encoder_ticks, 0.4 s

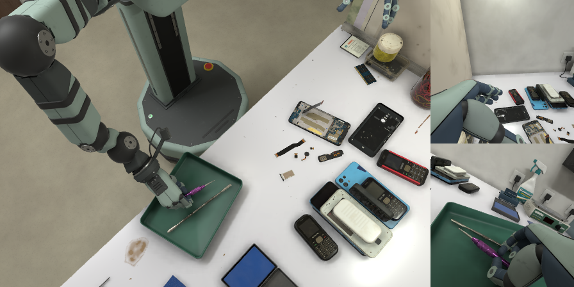R joints 132 42 -23 115 -37 26 -33, 486 -367 14, 29 31 -91, 93 -29 20, 0, tips 15 28 91, 16 46 92, 5 36 56, -9 35 50. L joints 140 59 47 121 29 7 4, 533 154 239, 19 -73 -66, -97 -26 1, 81, tips 13 10 103, 18 -89 104, 3 -89 105, -11 -90 102. Torso joints 623. Camera 725 -434 803, -34 25 -91, 70 71 -7
3554,2525,1788,3357,1628,2343,1675,0,15,28,91,16,46,92,5,36,56,-9,35,50,3645,2721,2587,3423,2376,2132,2090,81,13,10,103,18,-89,104,3,-89,105,-11,-90,102,623

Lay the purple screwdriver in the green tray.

3534,2531,1801,3349,1623,2350,1669,2,15,27,91,16,47,92,5,37,57,-9,35,50,3645,2722,2587,3423,2377,2132,2090,81,13,10,103,18,-89,104,3,-89,105,-11,-90,102,623
